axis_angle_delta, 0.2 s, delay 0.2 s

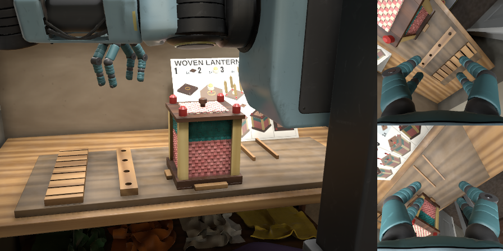R 505 -112 254, 0 0 -100, -66 -75 0, 69, tips 19 -43 131, 19 43 131, -19 43 131, -19 -42 131. L 404 330 271, 0 -1 -100, -66 75 -1, 69, tips 19 43 131, 19 -43 131, -19 -43 131, -19 43 131. Base. Camera -477 366 414, 94 -21 -28, -21 -98 0

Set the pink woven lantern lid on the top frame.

right position: 0.0 0.0 0.0; gripper: 7.0; thumb: 0.0 0.0 0.0; index: 0.0 0.0 0.0; middle: 0.0 0.0 0.0; ring: 0.0 0.0 0.0
left position: 0.0 0.7 0.2; rotation: 0.98 0.16 0.12 0.4; gripper: 7.0; thumb: 0.0 0.0 0.0; index: 0.0 0.0 0.0; middle: 0.0 0.0 0.0; ring: 0.0 0.0 0.0
base: 0.0 0.0 0.0
